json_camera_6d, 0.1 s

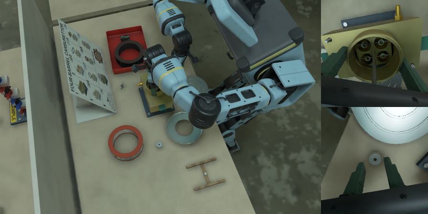R 99 -201 1459, 1 47 88, -47 78 -41, 36. L -23 -105 1302, 0 47 88, 11 -88 47, 96. Base. Camera 1236, -1 -48 -88
{"right": {"position": [0.099, -0.201, 1.459], "rotation": [0.880, 0.414, -0.233, -0.475, 0.778, -0.411], "gripper": 0.036}, "left": {"position": [-0.023, -0.105, 1.302], "rotation": [-0.994, -0.097, 0.055, 0.111, -0.878, 0.466], "gripper": 0.096}, "base": [0.000, 0.000, 0.000]}

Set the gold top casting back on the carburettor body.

{"right": {"position": [0.099, -0.201, 1.459], "rotation": [0.880, 0.414, -0.233, -0.475, 0.778, -0.411], "gripper": 0.036}, "left": {"position": [-0.023, -0.104, 1.303], "rotation": [-0.994, -0.094, 0.060, 0.111, -0.874, 0.472], "gripper": 0.110}, "base": [0.000, 0.000, 0.000]}
